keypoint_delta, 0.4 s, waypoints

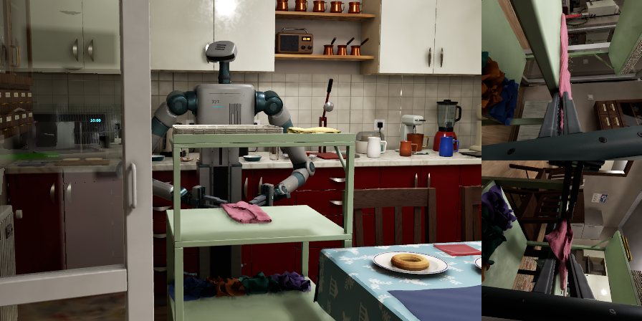R -73 496 2414, 84 7 -53, 2 -99 -10, 22. L 52 496 2440, -54 7 -84, 2 -99 -10, 6. Base. Camera 1301, 0 12 99, 100 -1 0

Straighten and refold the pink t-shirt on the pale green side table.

R499499501501478497500523502 L500499501500505501500494500 B500500500
